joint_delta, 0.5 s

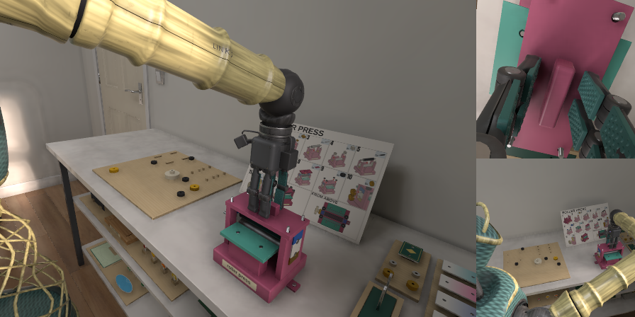R joints 119 46 47 81 -67 -73 -97, 852 -424 168, 0 0 -100, 86 51 0, 40. Torso joints 617. Base. Camera 634 -856 442, 30 89 -35, 95 -29 7

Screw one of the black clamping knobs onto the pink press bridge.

R526498514540500480540515 B500500500
